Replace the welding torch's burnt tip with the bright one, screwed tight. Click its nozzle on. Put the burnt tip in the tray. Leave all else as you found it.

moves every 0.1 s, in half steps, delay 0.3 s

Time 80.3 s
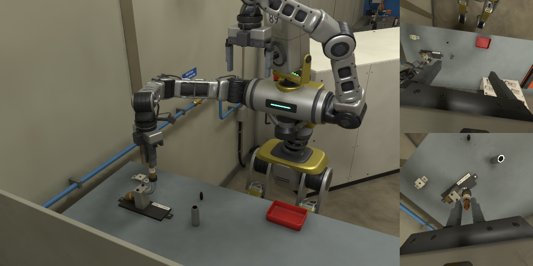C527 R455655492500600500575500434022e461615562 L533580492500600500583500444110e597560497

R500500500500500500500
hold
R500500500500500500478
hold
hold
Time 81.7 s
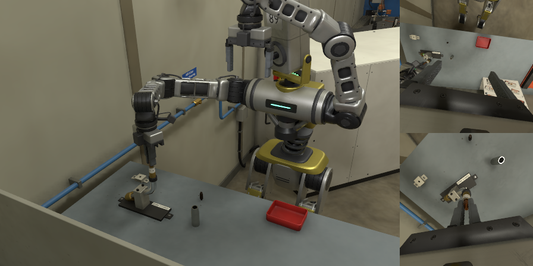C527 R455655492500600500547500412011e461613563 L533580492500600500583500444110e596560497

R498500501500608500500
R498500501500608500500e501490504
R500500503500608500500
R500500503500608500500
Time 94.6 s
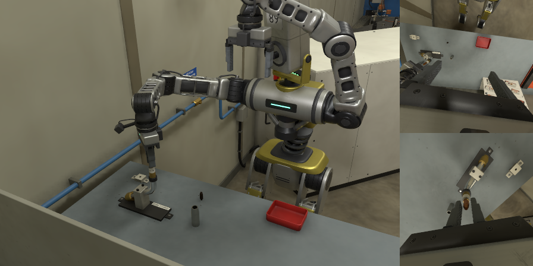C527 R455656492500600500446500584022e461610563 L533580492500600500583500444110e597560497

R500500500498392501500e500498503
R500500500500394500500
R500500500500394500500
R500500500500392500500
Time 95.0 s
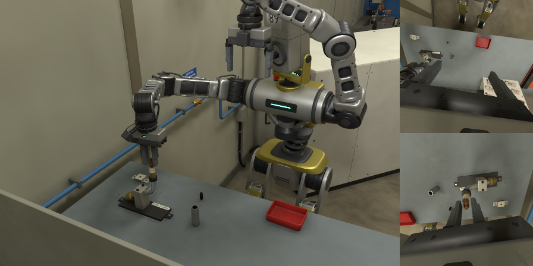C527 R455656492500600500402500519022e461611563 L533580492500600500583500444110e597560497

R500500500500392500500
R500500500500392500500
R500500500500392500500
R498500501500392500500
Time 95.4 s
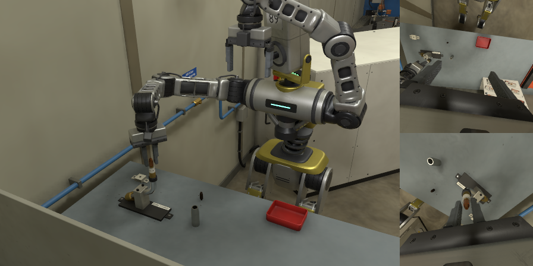C527 R455655492500600500418500442022e461612563 L533580492500600500583500444110e597560497

R500500500500394500500e500500500
R500500500500394500500
R500500500500392500500
R500500500500392500500
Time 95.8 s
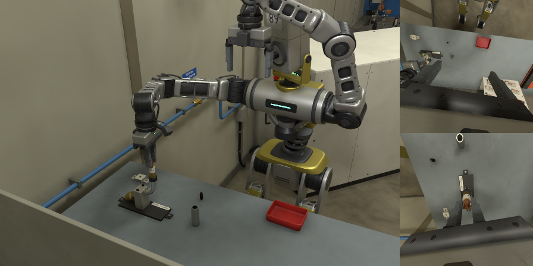C527 R455655492500600500485500401022e461613563 L533580492500600500583500444110e597560497

R500500500500392500500
R500500500500392500500
R500500500500410500500e501494502
R500500500500450500500
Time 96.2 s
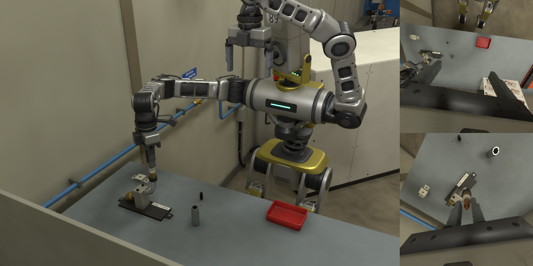C527 R455655492500600500561500421022e461614563 L533580492500600500583500444110e597560497

hold
hold
R500502500500502500478
hold
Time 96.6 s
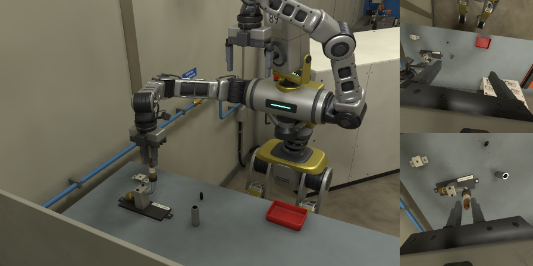C527 R455655492500600500588500453022e461614563 L533580492500600500583500444110e597560497

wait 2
R500500500500502500500
R500500500500536500500
R500500500500578500500
R500500500500600500500
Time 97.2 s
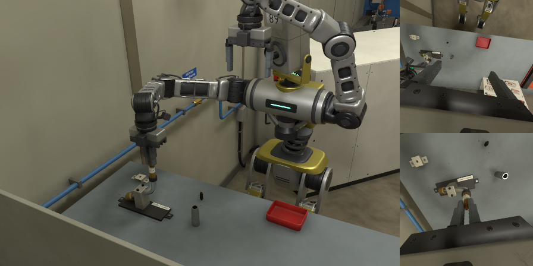C527 R455655492500600500588500452011e461614563 L533580492500600500583500444110e597560497

R498500501500604500500
R498500501500606500500
R498500501500606500500
R498500501500606500500
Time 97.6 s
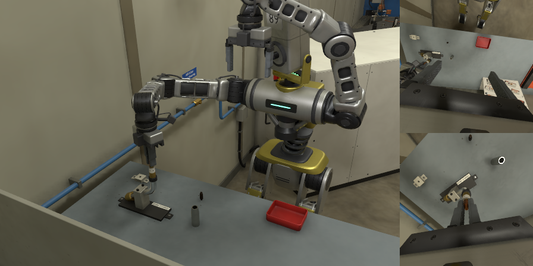C527 R455655492500600500548500412011e461614563 L533580492500600500583500444110e597560497

R498500501500606500500
R498500501500606500500e501492502
R500500503500606500500
R500500503500606500500
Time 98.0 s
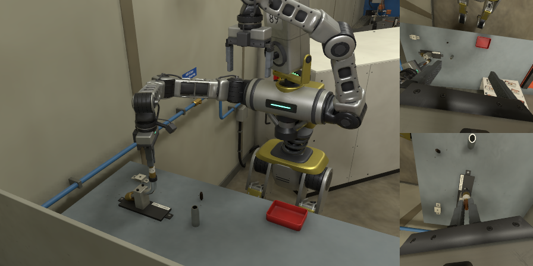C527 R455655492500600500471500404011e461613563 L533580492500600500583500444110e597560497

R500500503502606499500
R500500503502606499500
R500500503500606500500
R500500503500606500500e501490504
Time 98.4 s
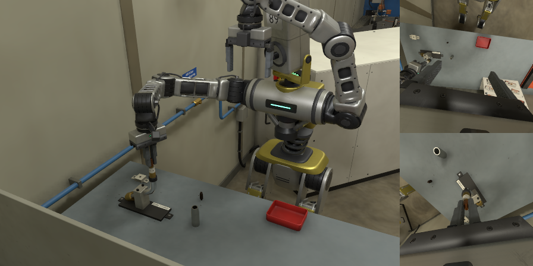C527 R455656492500600500412500453011e461612563 L533580492500600500583500444110e596560497

R501500504500606500500
R501500504500606500500
R501500504499606498500
R503500503499606498500
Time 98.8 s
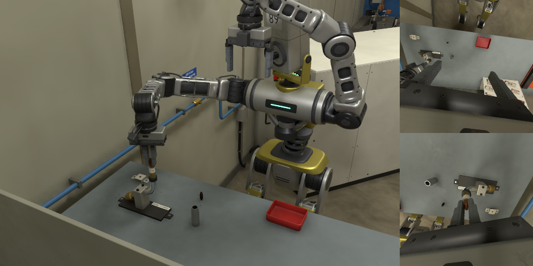C527 R455656492500600500405500530011e461611563 L533580492500600500583500444110e597560497

R503500503502604499500
R503500503502590499500
R503500503500572500500
R503500503502554499500e501492502
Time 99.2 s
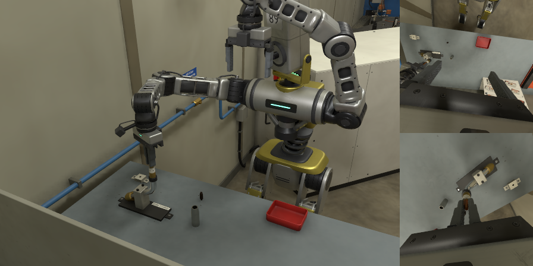C527 R455656492500600500455500589011e461610563 L533580492500600500583500444110e597560497

R503500503500540497500
R501500502500526500500
R501500502500518500500
R501500502500512500500
